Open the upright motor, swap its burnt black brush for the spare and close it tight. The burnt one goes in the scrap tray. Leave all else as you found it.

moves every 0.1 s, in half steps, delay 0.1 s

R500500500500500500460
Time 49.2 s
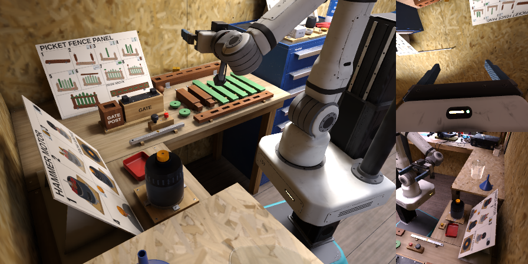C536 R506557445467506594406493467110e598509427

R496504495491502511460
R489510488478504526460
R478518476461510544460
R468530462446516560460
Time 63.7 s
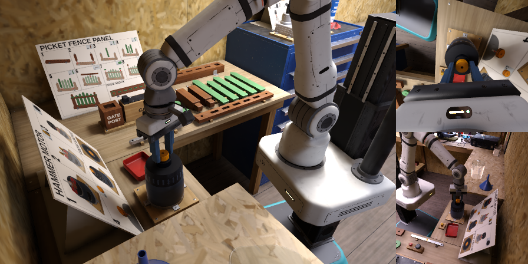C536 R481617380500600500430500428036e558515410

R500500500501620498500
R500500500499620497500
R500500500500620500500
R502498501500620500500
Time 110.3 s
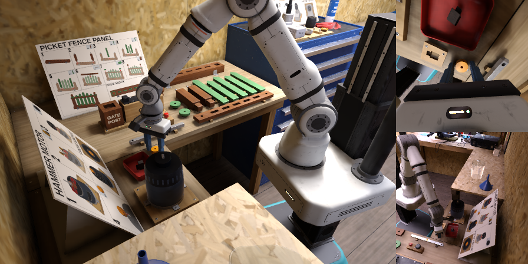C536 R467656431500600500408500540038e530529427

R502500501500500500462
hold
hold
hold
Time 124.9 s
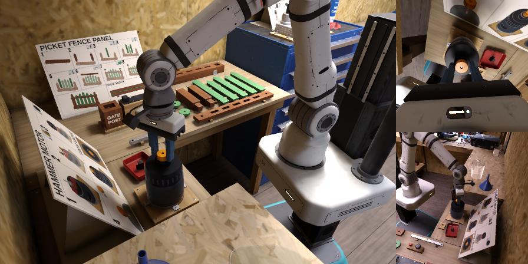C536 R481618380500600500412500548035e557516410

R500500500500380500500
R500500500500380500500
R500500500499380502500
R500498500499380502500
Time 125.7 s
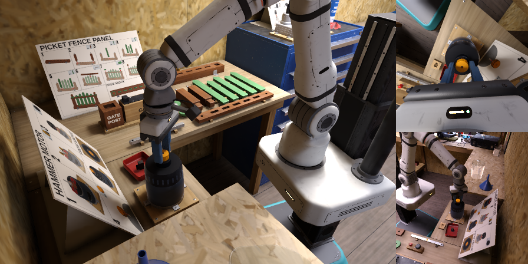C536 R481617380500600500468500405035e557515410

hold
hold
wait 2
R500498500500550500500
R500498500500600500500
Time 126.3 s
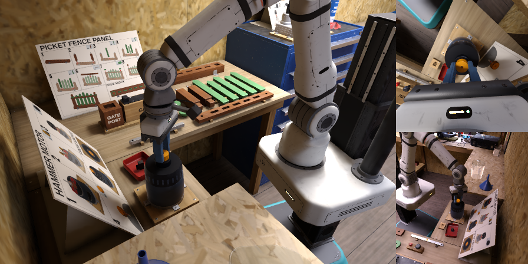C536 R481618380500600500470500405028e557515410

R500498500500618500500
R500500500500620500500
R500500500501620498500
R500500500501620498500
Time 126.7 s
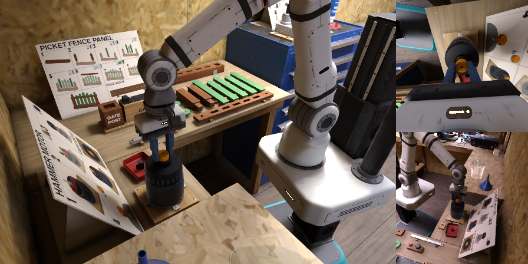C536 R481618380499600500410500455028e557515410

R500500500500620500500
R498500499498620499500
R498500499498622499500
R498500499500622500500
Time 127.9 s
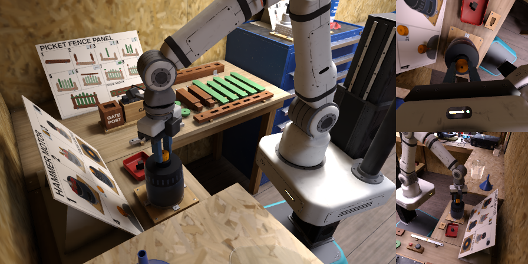C536 R481618380500600500561500579028e557516410

R499500502500620500500
R499500502500620500500
R499500502500620500500
R499500502500612500500
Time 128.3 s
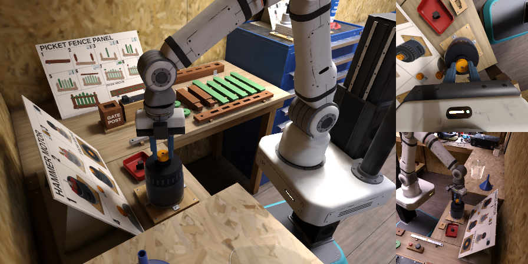C536 R481618380500600500600500501028e557515410

R499500502500570500500
R499500502500526500500
hold
hold
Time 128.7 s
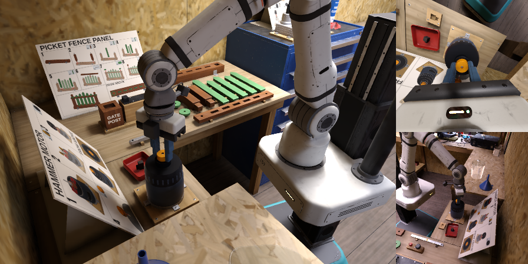C536 R481618380499600500587500450028e557515410

R501500503500500500510
R501500503500500500508
hold
hold
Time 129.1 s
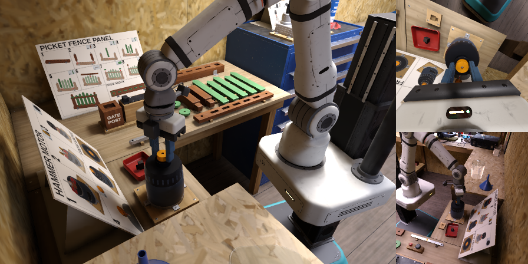C536 R481618380499600500586500449038e557515410

R501498498500490500500
R500498500500448500500
R500498500500404500500
R500500500500384500500
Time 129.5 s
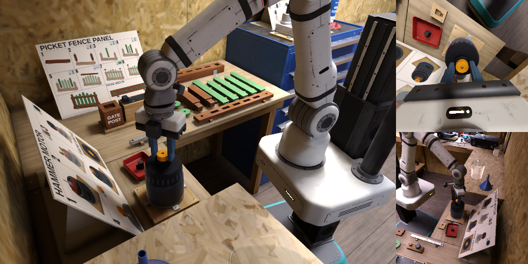C536 R481618380499600500596500473036e558515410

R500500500500382500500
R500500500500380500500
R500500500500380500500
R500500500500380500500
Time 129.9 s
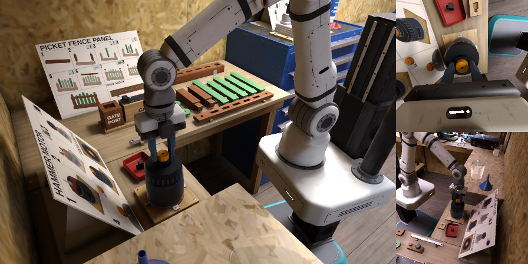C536 R481618380500600500582500558036e557515410

R500500500500380500500
R500500500500380500500
R500498500500380500500
R500498500500380500500
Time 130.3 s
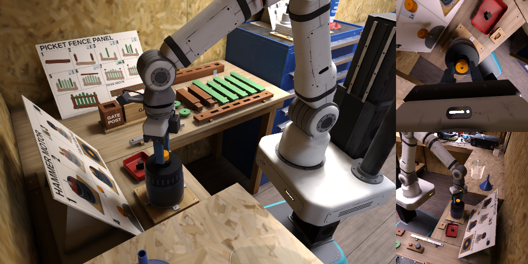C536 R481618380500600500506500600036e557516410

R500500500500380500500
R500500500500378500500
R500500500499378502500
R500500500499380502500
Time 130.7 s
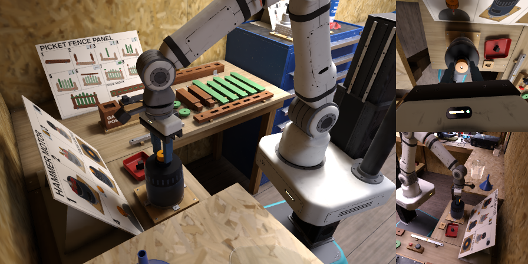C536 R481618380501600500425500566036e557516410

R502500501500380500500
R500500500502380501500
R500500500500380500500
R500498500500380500500
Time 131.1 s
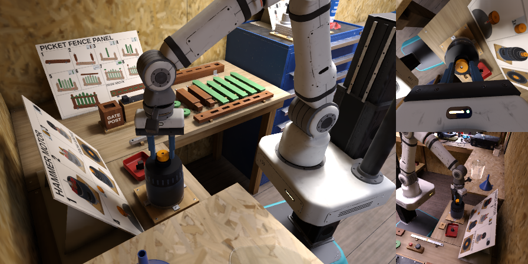C536 R481618380500600500401500483036e557516410

R500498500499380502500
R500500500499380502500
R500500500500388500464
R500500500500430500500
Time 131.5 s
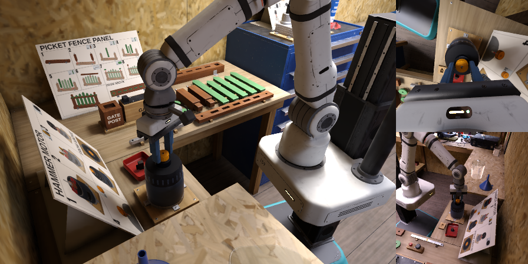C536 R481618380500600500451500413036e557515410

R500500500500474500500
hold
hold
hold
R500500500500550500500
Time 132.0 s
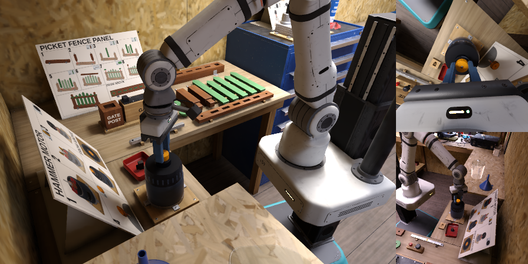C536 R481618380500600500471500404028e557516410

R500500500500600500500
R500500500500620500500
R500500500500620500500
R500500500500620500500
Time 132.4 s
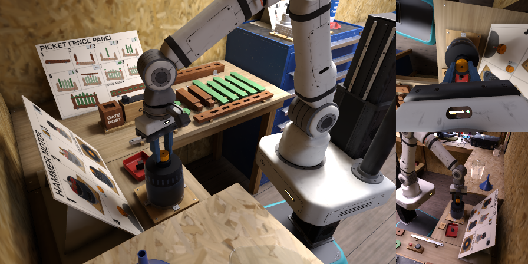C536 R481618380500600500423500437028e557516410

R500500500500620500500
R500500500500620500500
R498500499500620500500
R498500499500620500500
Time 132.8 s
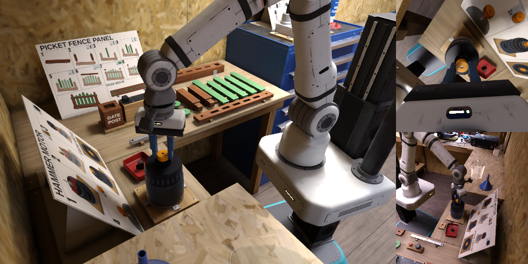C536 R481618380500600500402500521028e557515410

R498500499500620500500
R498500499498620499500
R498500499498620499500
R498500499498620499500
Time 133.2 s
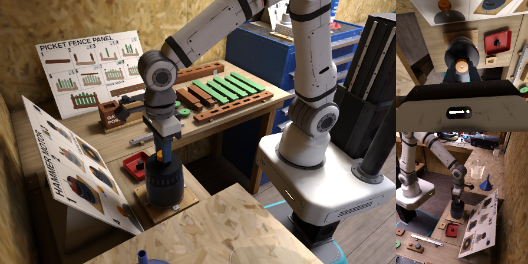C536 R481618380500600500455500589028e557515410

R497500501498620499500
R497500501498622499500
R497500501500622500500
R497500501500620500500
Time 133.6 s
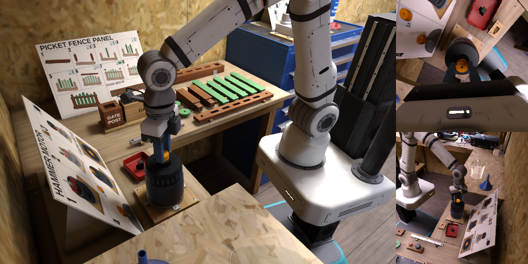C536 R481618380500600500542500591028e557516410

R499500502500620500500
R499500502500620500500
R499500502500618500500
R499500502500606500500
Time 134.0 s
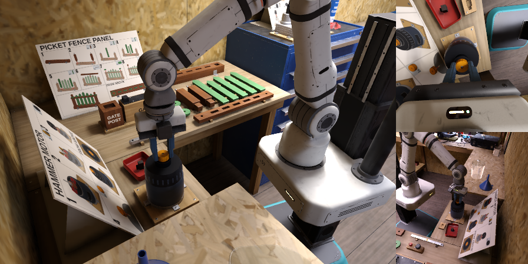C536 R481618380500600500597500524028e557516410

R499500502500594500500
R500500500500582500500
R500500500500568500500
R500500500500540500500
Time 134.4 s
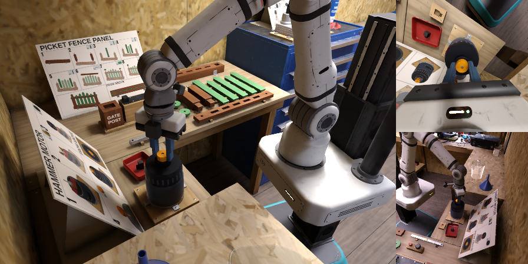C536 R481618380500600500590500456028e557515410

hold
hold
R500500500500504500522
hold
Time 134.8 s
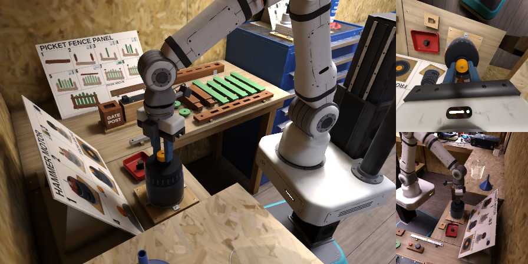C536 R481618380500600500582500442028e557515410

hold
hold
hold
hold
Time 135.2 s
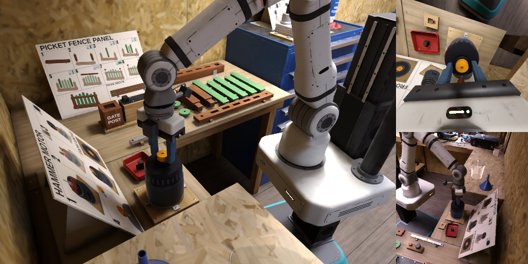C536 R481618380500600500581500441045e557515410

hold
hold
R500478500
R502456501500498500500
R508446506496484509500
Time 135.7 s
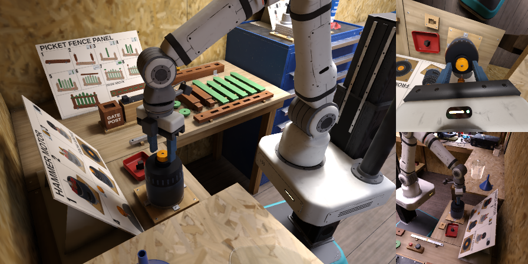C536 R481615380500600500581500441050e558515410

R514448507494468520500
R525452509494454530500
R531456511497444537500
R536460514499440540500
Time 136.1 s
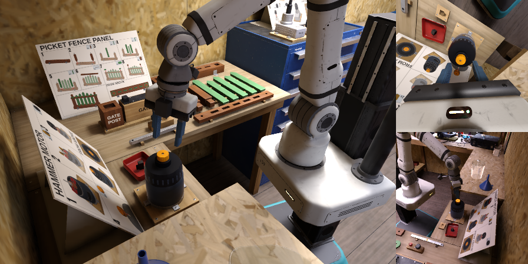C536 R485604382484599494592513464050e571511415

R538464516501440542500
R534468513505448539500
R528474512507458533500
R517486507505476518500
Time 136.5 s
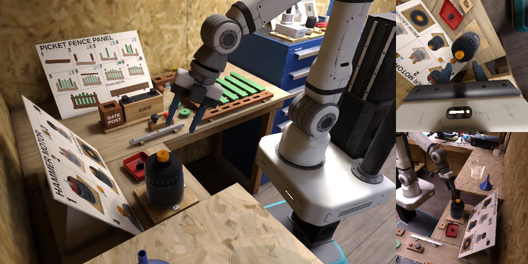C536 R492597385460590484591541504050e594509424

hold
R498500499
R500500500500500500500
hold
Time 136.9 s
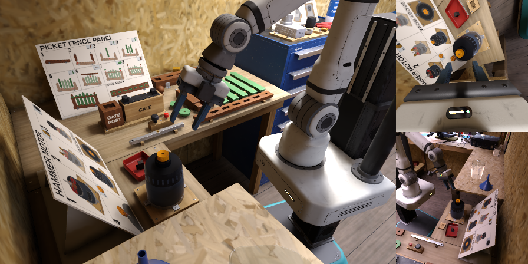C536 R494596385457588483588546511050e600509426

hold
hold
hold
hold
